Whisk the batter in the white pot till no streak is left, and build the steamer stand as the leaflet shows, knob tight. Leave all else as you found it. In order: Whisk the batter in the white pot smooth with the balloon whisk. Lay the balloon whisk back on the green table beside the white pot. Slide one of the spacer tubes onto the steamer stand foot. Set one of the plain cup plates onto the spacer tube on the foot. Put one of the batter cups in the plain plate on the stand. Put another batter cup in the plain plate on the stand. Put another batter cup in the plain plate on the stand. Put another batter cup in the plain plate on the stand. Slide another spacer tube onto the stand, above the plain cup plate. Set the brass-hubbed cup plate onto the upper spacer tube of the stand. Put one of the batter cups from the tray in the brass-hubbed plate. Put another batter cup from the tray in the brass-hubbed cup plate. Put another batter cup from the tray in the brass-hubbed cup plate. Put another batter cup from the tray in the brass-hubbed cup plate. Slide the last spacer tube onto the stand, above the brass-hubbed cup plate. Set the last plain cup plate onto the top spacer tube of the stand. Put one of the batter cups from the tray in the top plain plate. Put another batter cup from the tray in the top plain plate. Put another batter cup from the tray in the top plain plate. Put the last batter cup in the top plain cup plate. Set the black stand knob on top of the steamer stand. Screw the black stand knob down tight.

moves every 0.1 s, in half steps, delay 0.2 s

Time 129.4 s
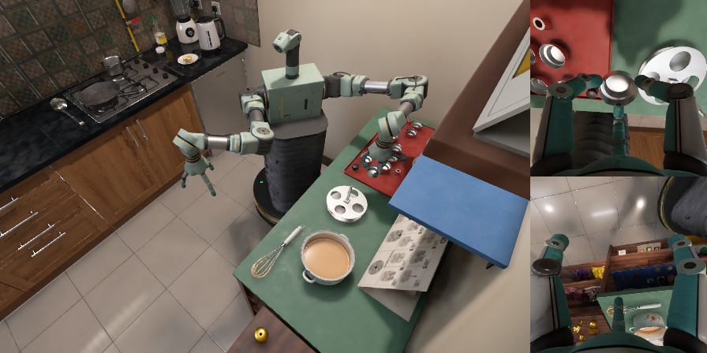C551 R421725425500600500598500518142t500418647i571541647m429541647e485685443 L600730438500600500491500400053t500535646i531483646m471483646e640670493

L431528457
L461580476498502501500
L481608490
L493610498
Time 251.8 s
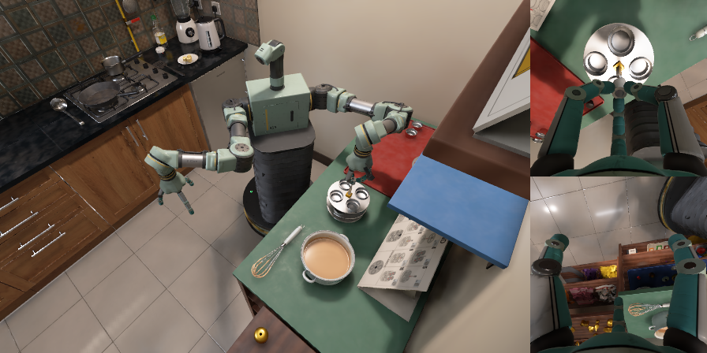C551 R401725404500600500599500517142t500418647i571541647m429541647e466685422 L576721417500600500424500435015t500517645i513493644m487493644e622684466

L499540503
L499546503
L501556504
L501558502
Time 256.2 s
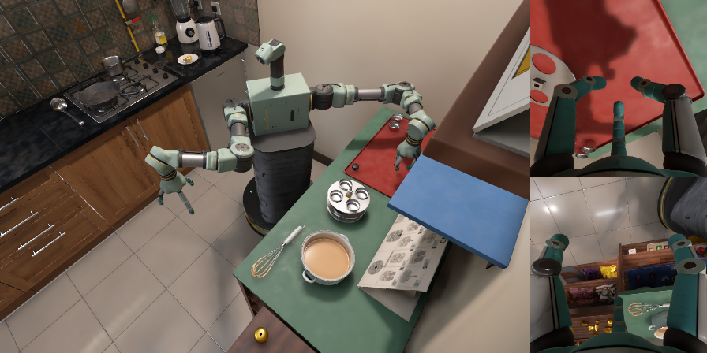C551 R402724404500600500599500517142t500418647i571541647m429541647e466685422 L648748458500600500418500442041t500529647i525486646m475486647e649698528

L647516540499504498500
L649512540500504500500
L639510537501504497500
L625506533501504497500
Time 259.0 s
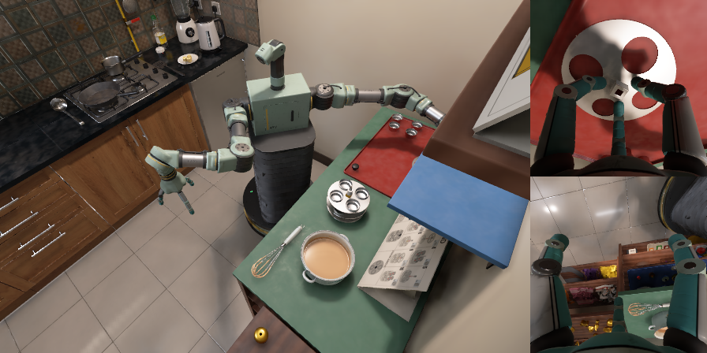C551 R402724404500600500599500517142t500418647i571541647m429541647e466685422 L691765469500600500416500446041t500529647i525486646m475486647e649701526

Lt500497500i498501500m503501500
Lt500497500i497502500m504502500
Lm498499501
Lt500501500
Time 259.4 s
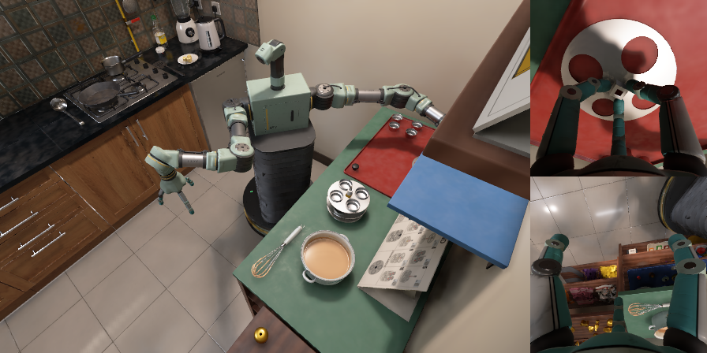C551 R402724404500600500599500517142t500418647i571541647m429541647e466685422 L691765469500600500416500446027t500521646i519489646m481489646e649701526

Lt500494497i493504497m509505496
Lt500487494i486508492m517510491
Lt500491497i492504496m511507495
L498492501t500491497i492504496m511507495
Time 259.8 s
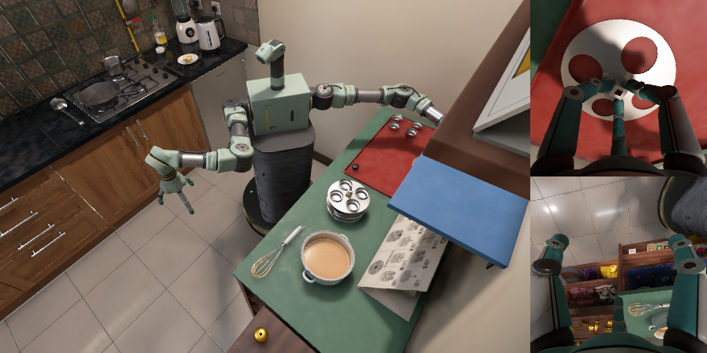C551 R402724404500600500599500517142t500418647i571541647m429541647e466685422 L691765469500600500416500446022t500519646i515492645m483490646e649701526

L498474501t500490496i491505495m512508494
L496452501m513509494
L487424500t500491496m512509494
L473408501i492505496m511508494
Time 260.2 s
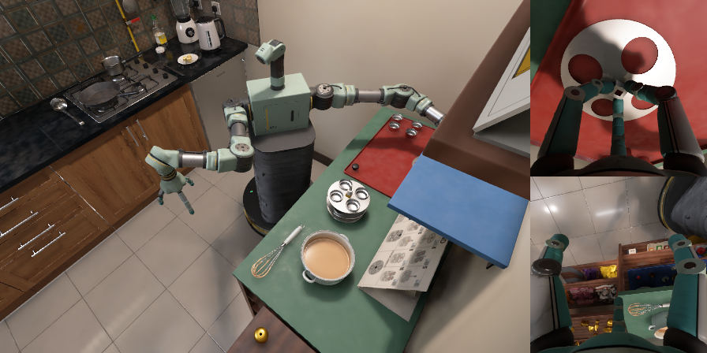C551 R402724404500600500599500517142t500418647i571541647m429541647e466685422 L691764469500600500416500446020t500518646i514492645m484489646e649701526

L438416499499504498500
L401434498499506498500i491505495m512509493
L370456494500508500500t500490495i490505495m513510493
L355470493500508500500
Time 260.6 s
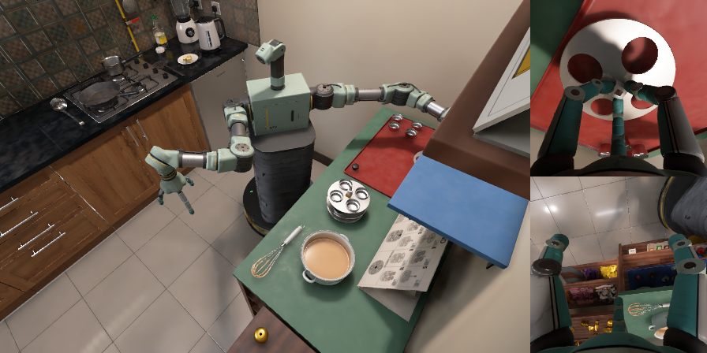C551 R402724404500600500599500517142t500418647i571541647m429541647e466685422 L686753468500600500415500447020t500518646i515492645m484489646e649698530

L347476490500508500500
L347476488501508502500
L347472483501508502500
L347466477501508502500
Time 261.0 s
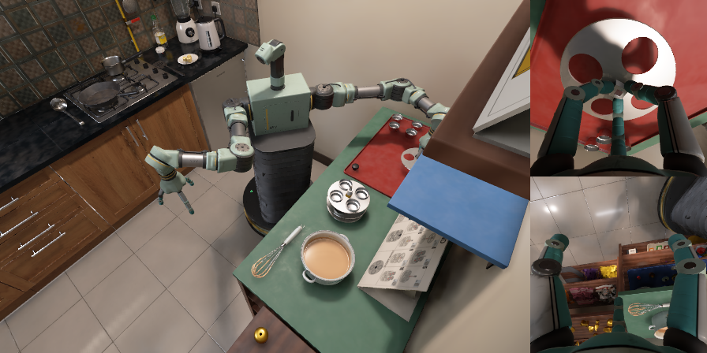C551 R402724404500600500599500517142t500418647i571541647m429541647e466685422 L666748467501600500413501450020t500518646i514492645m484490646e649698536

L350458469499510503500
Re500504500 L357450463500510500500e501486438
L363440456500508500500
L367434451500508500500
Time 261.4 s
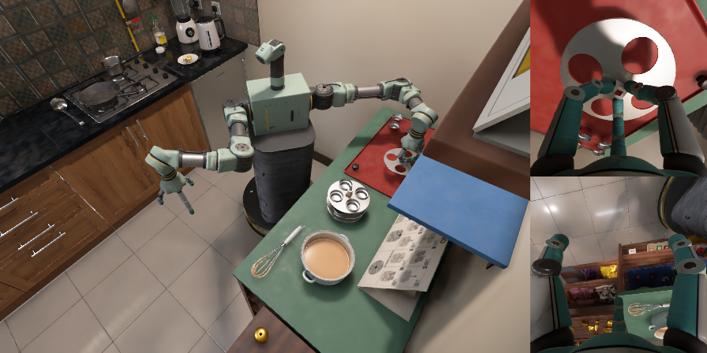C551 R402724404500600500599500517142t500418647i571541647m429541647e466685422 L644744463500600500411500454020t500518646i514492645m484490646e649697531

L373430442500508500500m512511493
L377428436501508502500
L380428429501508502500
L383430423500508500500
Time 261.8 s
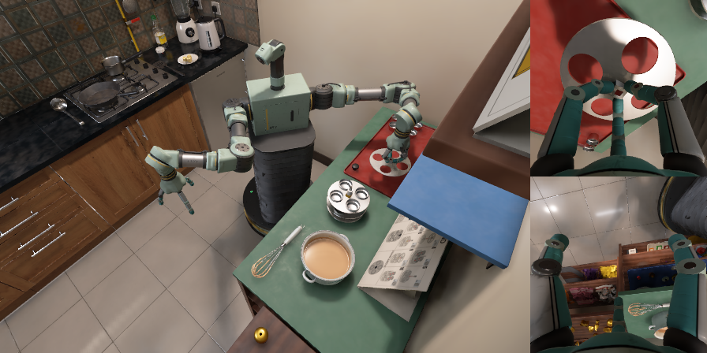C551 R402724404500600500599500517142t500418647i571541647m429541647e466685422 L624735455501600500409500458020t500518646i514492645m484490646e648693517

L383436419500510500500
L382442415498510501500
L381452412498510501500
L381460407498508501500
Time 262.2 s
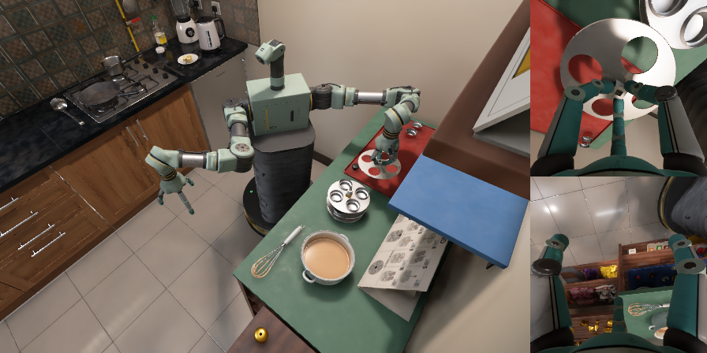C551 R402724404500600500599500517142t500418647i571541647m429541647e466685422 L607725444500600500407500462020t500518646i514492645m483490646e642687497

L382472405500508500500
L384482404500508500500
L393490411500508500500
L409494425
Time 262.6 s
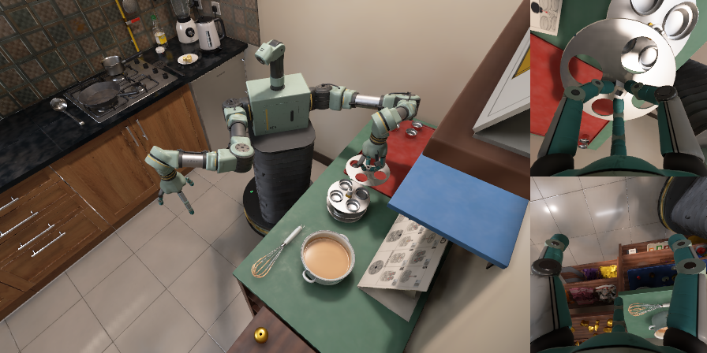C551 R402724404500600500599500517142t500418647i571541647m429541647e466685422 L590720430500600500406500466020t500518646i514492645m483490646e631683478

L437496450498504501500
L464496473
L486496490
hold
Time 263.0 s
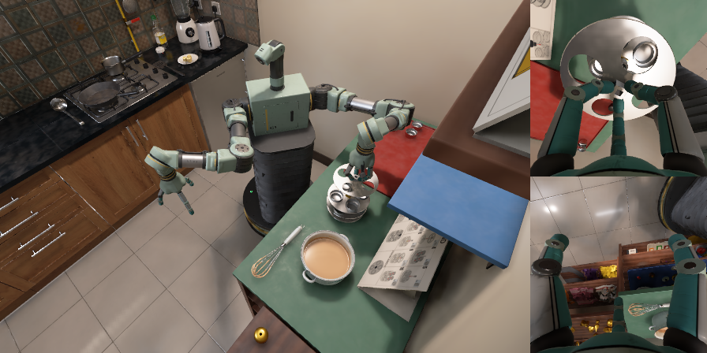C551 R401725404500600500599500517142t500418647i571541647m429541647e466685422 L577719418500600500405500469020t500518646i514492645m483490646e622681467

hold
hold
hold
hold
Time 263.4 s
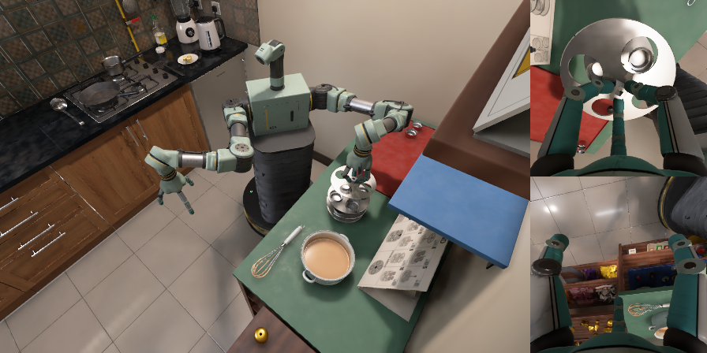C551 R401724404500600500599500517142t500418647i571541647m429541647e466685422 L576719418500600500405500469020t500518646i514492645m483490646e622681467

hold
L501498504
hold
Lt500489495i492505496m513511492
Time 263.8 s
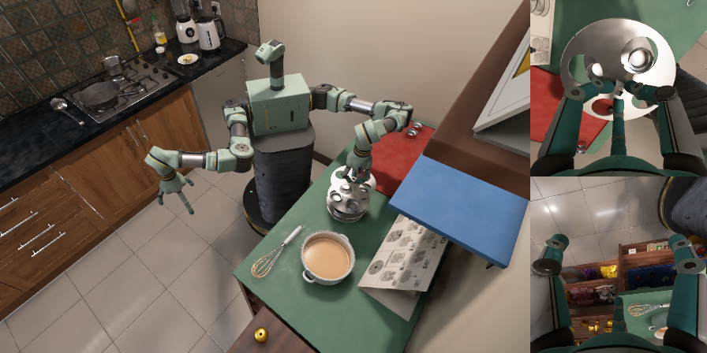C551 R401725404500600500599500517142t500418647i571541647m429541647e466685422 L576719417500600500405500470020t500518646i514492645m483490646e622681467

hold
hold
L499508503503500501500
L501518502505500502500
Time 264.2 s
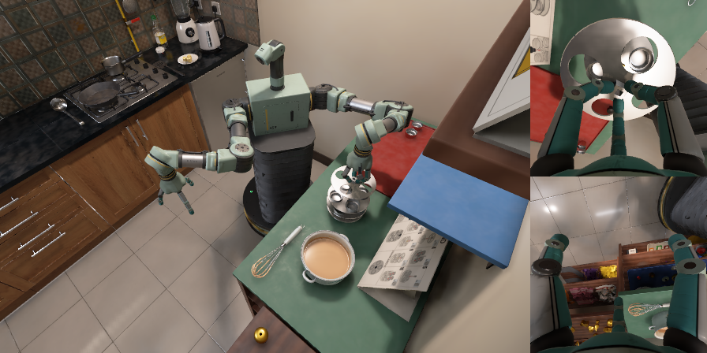C551 R401725404500600500599500517142t500418647i571541647m429541647e466685422 L576720418500600500405500470020t500518646i514492645m483490646e622681467

L500530500
L500534500
L499536503503500501500e502536495
L499536503
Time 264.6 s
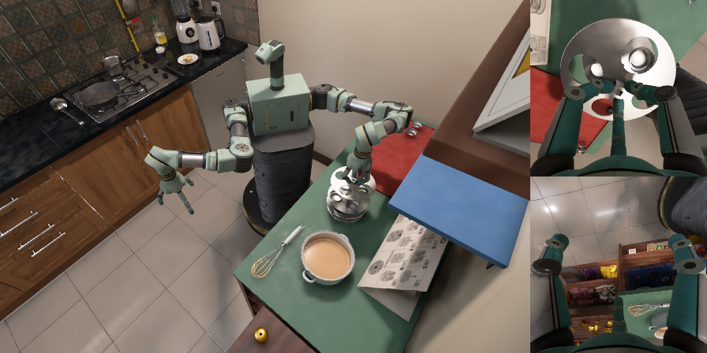C551 R401725404500600500599500517142t500418647i571541647m429541647e466685422 L576723417499600502405499470020t500518646i514492645m483490646e622684466

L499534503
L499534503
L499530503
L501526502
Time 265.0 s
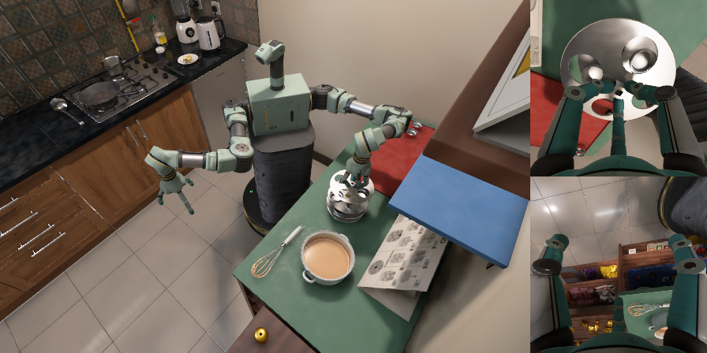C551 R401725404500600500599500517142t500418647i571541647m429541647e466685422 L576728417499600503405499470020t500518646i514492645m483490646e623689466

L501518502
hold
hold
hold
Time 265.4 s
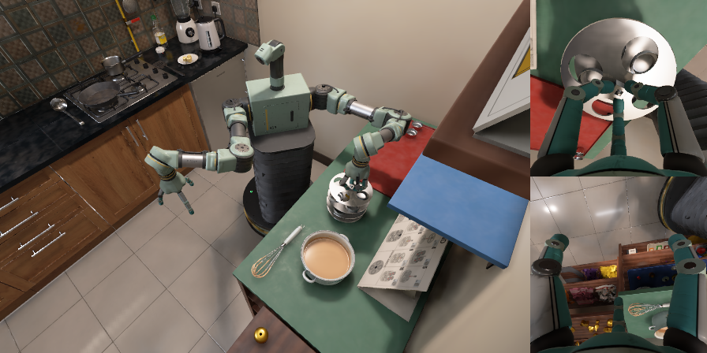C551 R401725404500600500599500517142t500418647i571541647m429541647e466685422 L576733417498600503405499470020t500518646i514492645m483490646e623691466

hold
hold
Lt500494497i496502498m506506496
Lt500499500i500501500m501500500
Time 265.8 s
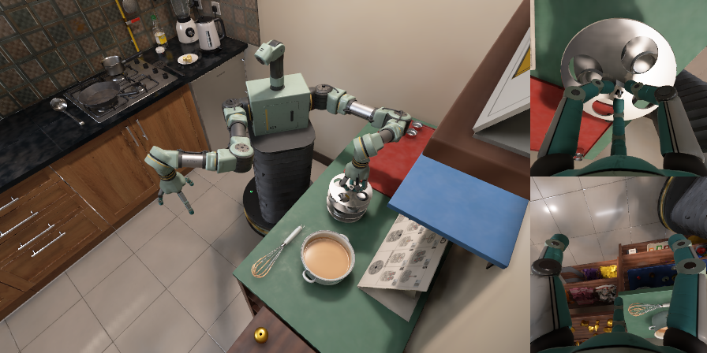C551 R401725404500600500599500517142t500418647i571541647m429541647e466685422 L576733417498600502405499470020t500518646i514492645m483490646e623691466

Lt500501500i501499500m499499500
Lt500502500i502499500m498499500
Lt500503500i503498500m497499500
Lt500507500i507496501m494497500
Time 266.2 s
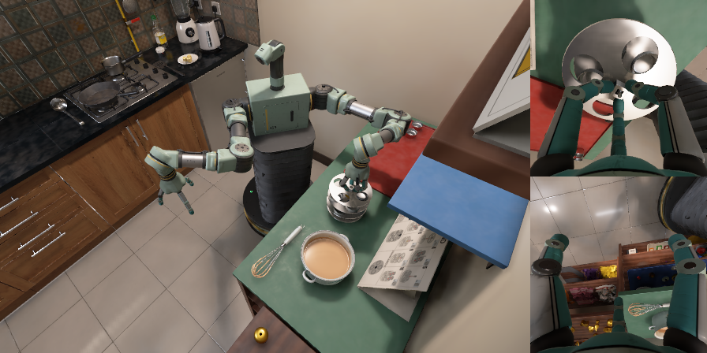C551 R401725404500600500599500517142t500418647i571541647m429541647e466685422 L576733417499600502405499470023t500521647i515492645m482489646e623691466

Lt500507500i508495501
L499498503
Li504497501
Lm499499500
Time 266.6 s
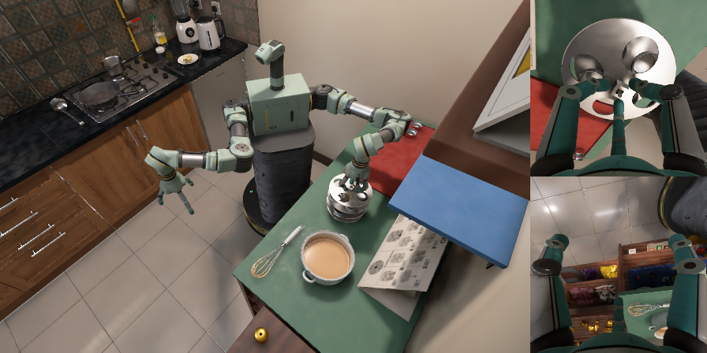C551 R401725404500600500599500517142t500418647i571541647m429541647e466685422 L576733417499600502405499470037t500528646i522488646m477487646e623691466

L499492503
L499480503
L505460509t500509500i508496500m492496500
L515436518t500514500i513493500m487493500
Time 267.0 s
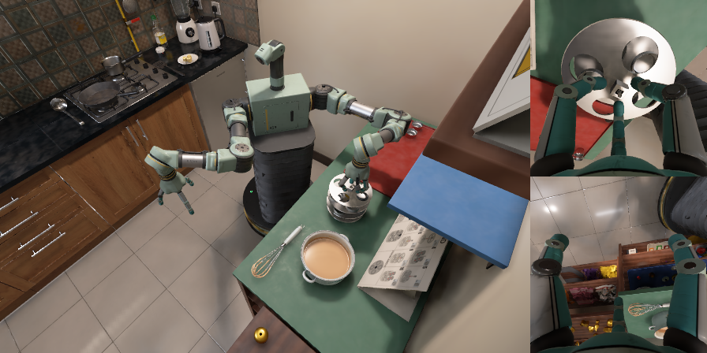C551 R401725404500600500599500517142t500418647i571541647m429541647e466685422 L576733417499600503405499470041t500529646i525486647m475486646e623691466

L536430540498496501500
L564440570498494501500
L588460596498492501500
L606480610500490500500t500501500
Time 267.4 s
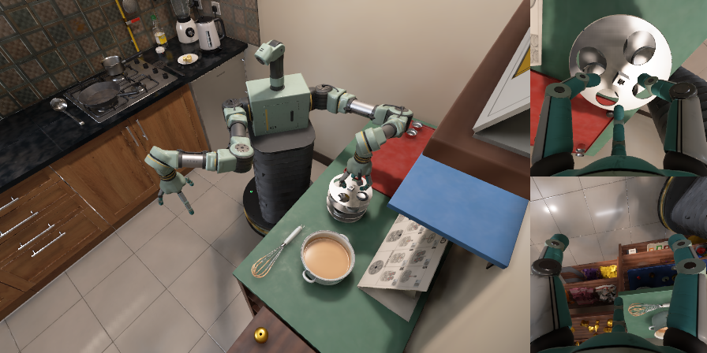C551 R401725404500600500599500517142t500418647i571541647m429541647e466685422 L579725420499600502405499469067t500542646i536480647m464480647e626685470

L613492616500490500500
L613504618502490499500e575518635
L612510621499490498500e566524640
L611518619499490498500
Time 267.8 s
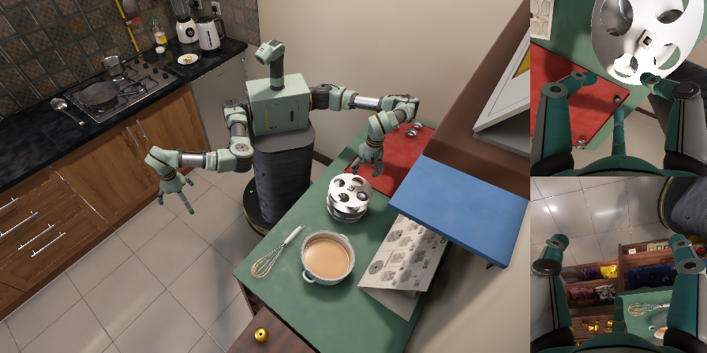C551 R401724404500600500599500517142t500418647i571541647m429541647e466685422 L594722435498600501407499464070t500543646i537479647m463479646e639685489

L611522619499490498500
L610526620502490499500
L610528620502490499500
L609530618502490499500
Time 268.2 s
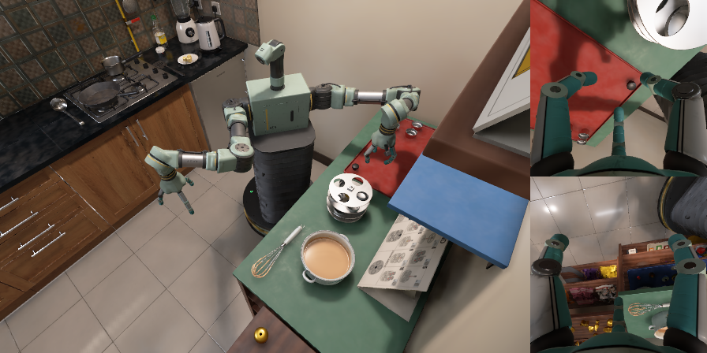C551 R402724404500600500599500517142t500418647i571541647m429541647e466685422 L611724453499600500408499460070t500543646i537479647m463479646e647690512

L608532616499490498500
L608534616499490498500
L609536618499492498500
L609536618499492498500
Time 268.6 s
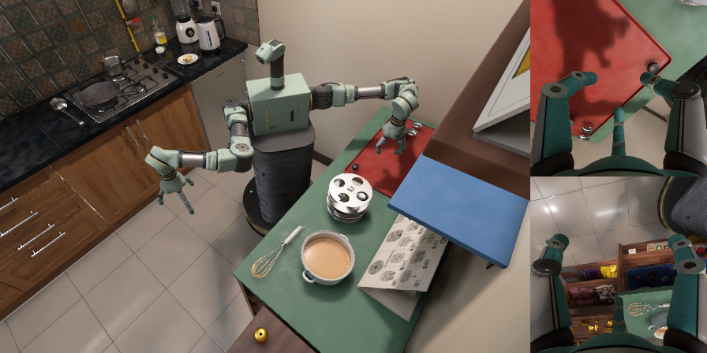C551 R402724404500600500599500517142t500418647i571541647m429541647e466685422 L628729470499600501411499455070t500543646i537479647m463479646e649695535

L609536618501492497500
L608536616501490497500
L608536616501490497500
L608538616500490500500
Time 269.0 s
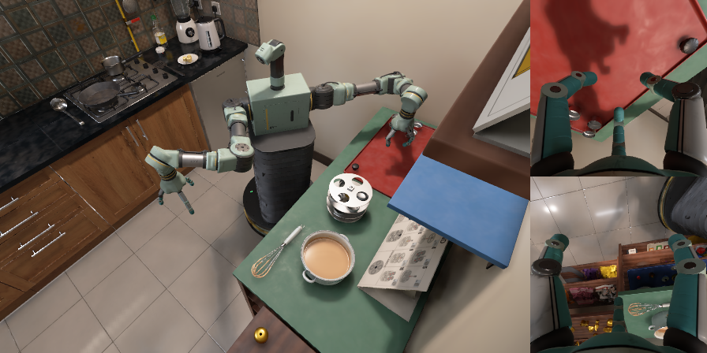C551 R402724404500600500599500517142t500418647i571541647m429541647e466685422 L644735487499600500413499451070t500543646i537479647m463479646e645700556

L608538616499492498500
L609538618499492498500
L609538618499492498500e468504563
L609538618499490498500e475504548
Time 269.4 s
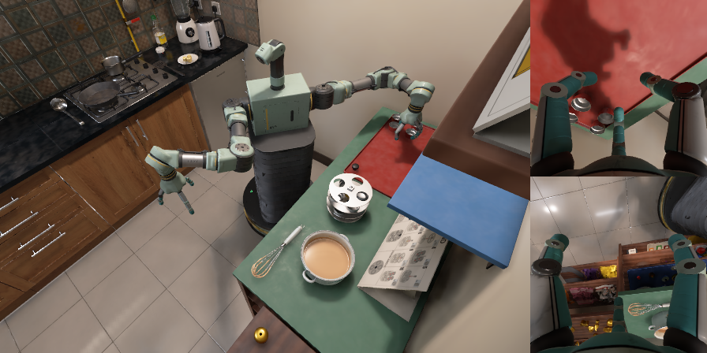C551 R402724404500600500599500517142t500418647i571541647m429541647e466685422 L661741504499600500415499447070t500543646i537479647m463479646e640701570

L602536610e478508538
L589532599501492497500e485504524
L569524577e493504511
L541514549
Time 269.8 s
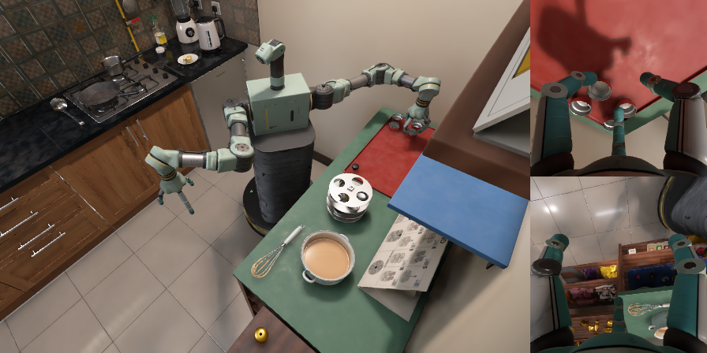C551 R402724404500600500599500517142t500418647i571541647m429541647e466685422 L677747521499600499417499444070t500543646i537479647m463479646e636701577

hold
L506500511
hold
hold
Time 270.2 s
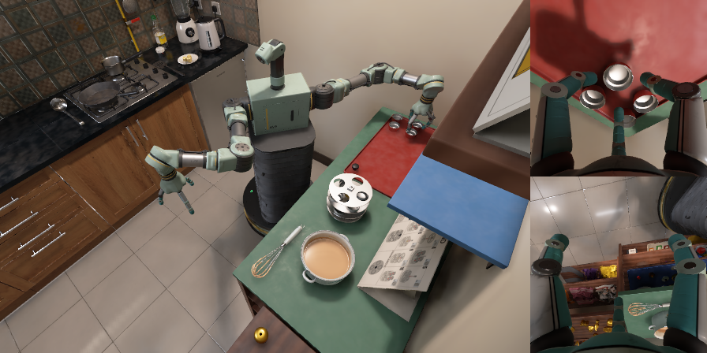C551 R402724404500600500599500517142t500418647i571541647m429541647e466685422 L684750528500600500419500442070t500543646i537479647m463479646e635702578

hold
L497526499
L495552498500502500500
L495568498
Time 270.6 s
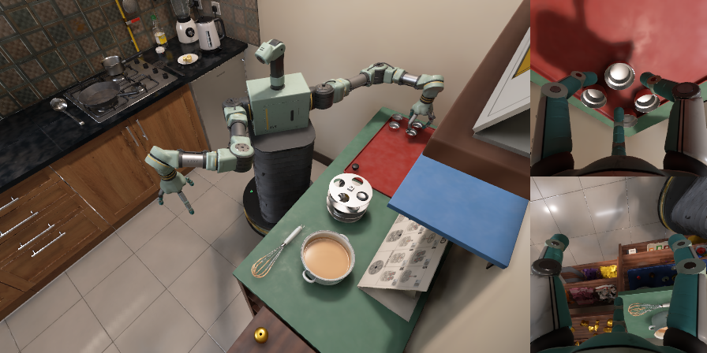C551 R402724404500600500599500517142t500418647i571541647m429541647e466685422 L684750528500600500419500442070t500543646i537479647m463479646e635702578

L496564499
L498544501
hold
L498508501
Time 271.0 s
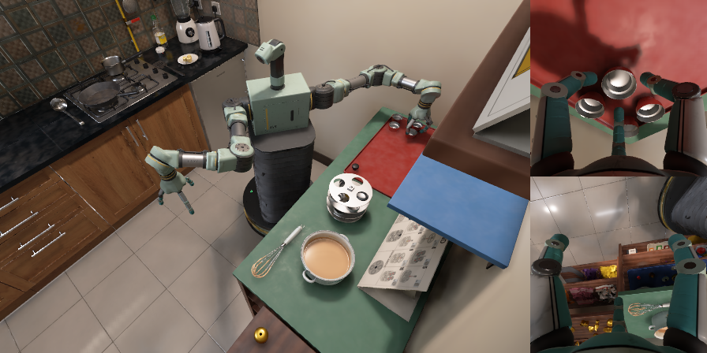C551 R402724404500600500599500517142t500418647i571541647m429541647e466685422 L684759528500600500418500443070t500543646i537479647m463479646e635706578

Lt500496500i496502500m504502500
Lt500495500
Lt500495500i496502500m504502500
Lt500495500i495502500m504502500
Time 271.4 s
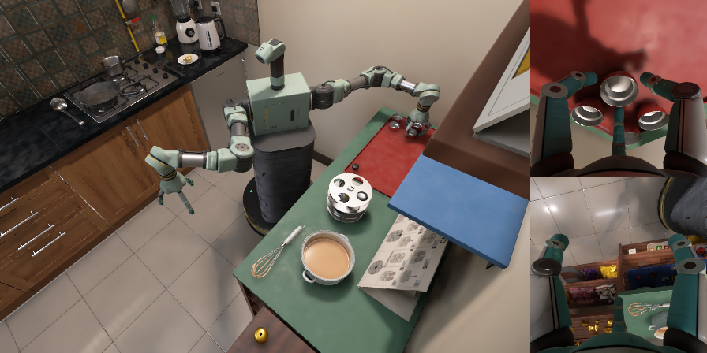C551 R402724404500600500599500517142t500418647i571541647m429541647e466685422 L684762528500600500418500443066t500541646i536479647m464480646e635706578

Lt500495500i495503500m504502500
Lt500499500i499501500m501501500
Lt500495499i494504498m507504498
Lt500490497i487508496m514508496
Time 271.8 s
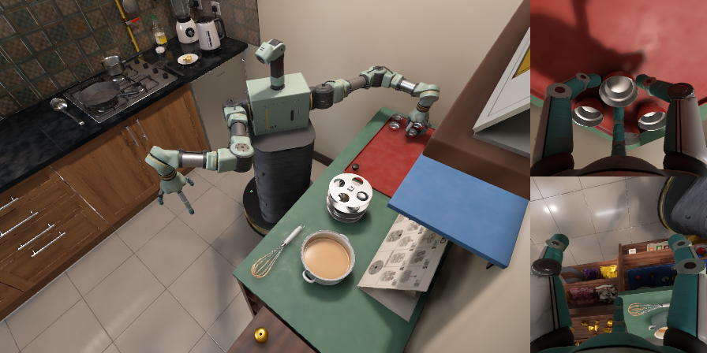C551 R402724404500600500599500517142t500418647i571541647m429541647e466685422 L684762528500600500418500443056t500535647i531482647m468482647e635706578

L499492503t500486496i483509494m517510494e501506497
L499474503t500488496i485508495m515508495
L496452501t500490497i487507496m513507496
L492424496t500491498i489506497m511507497
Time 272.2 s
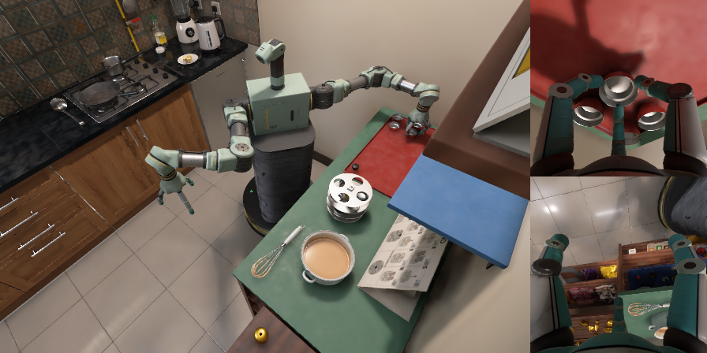C551 R402724404500600500599500517142t500418647i571541647m429541647e466685422 L684762528500600500418500443052t500534646i529483646m470483646e635707578

L483406487499502498500t500492498m510507497
L461404463500506500500t500493498i490505497m510506497e509462488
L438412440500508500500i491505497m509505497e513470483
L416426416500512500500t500493498e519482470
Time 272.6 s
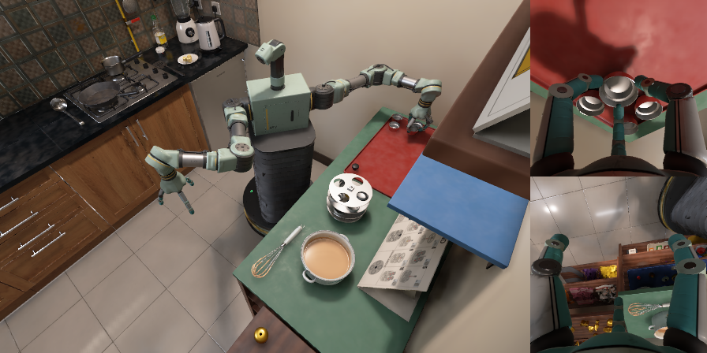C551 R402724404500600500599500517142t500418647i571541647m429541647e466685422 L683751527500600500418500443052t500534646i529483646m469483646e635701578

L404438405500512500500i492504498m509505498e522488462
L397446399500512500500
L395450398500512500500
L394452396500512500500
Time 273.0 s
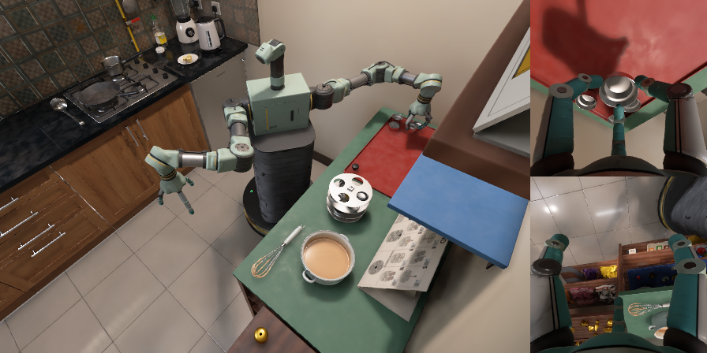C551 R402724404500600500599500517142t500418647i571541647m429541647e466685422 L671741515500600500415500448053t500534646i529483646m469482646e638699574

L392454397500512500500
L391456395498512501500
L391458395499512503500
L391460395499512503500
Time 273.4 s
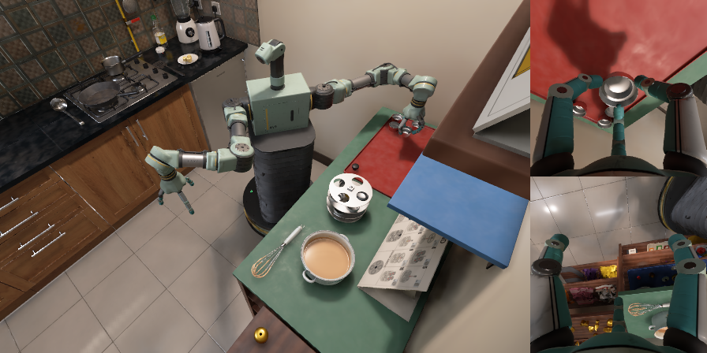C551 R402724404500600500599500517142t500418647i571541647m429541647e466685422 L656734499501600500412501453053t500534646i529483646m469482646e643697563

L391460395501512502500
L391462395500512500500
L391464395500512500500
L391466393498512501500t500494499i493504498m508505498
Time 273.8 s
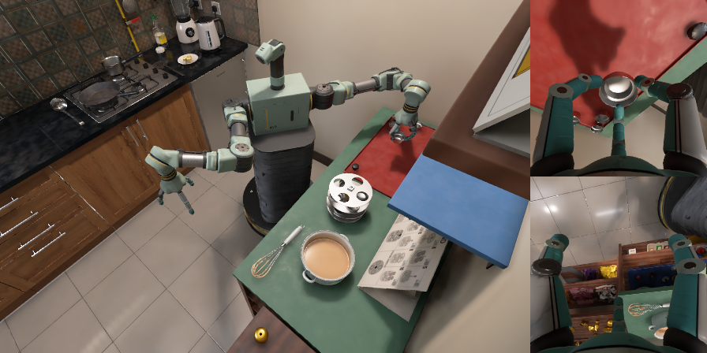C551 R402724404500600500599500517142t500418647i571541647m429541647e466685422 L640728483500600500409500458053t500534646i529483646m469482646e648696546

L391466393498512501500e499482345
L391468393498510501500e490468348
L391470393500510500500t500494498e481454354
L389472394500510500500e470450353
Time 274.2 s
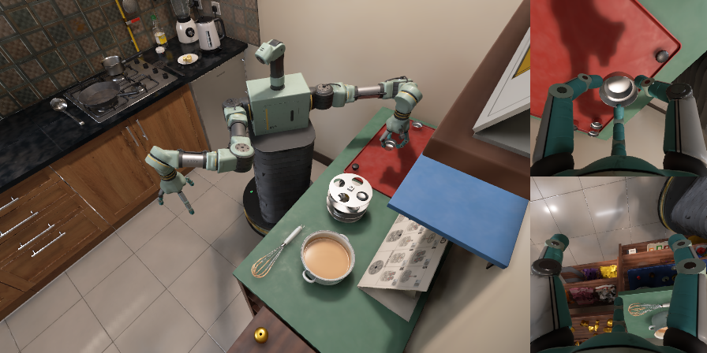C551 R402724404500600500599500517142t500418647i571541647m429541647e466685422 L625724467500600500407500464053t500534647i529483646m469482646e649694523

L389476394500512500500t500495498i494503498m507504498e461460352
L389482394500512500500
L390488391498512501500t500494499i493504498m508505498
L388494392498512501500t500492498i491505497m510506497
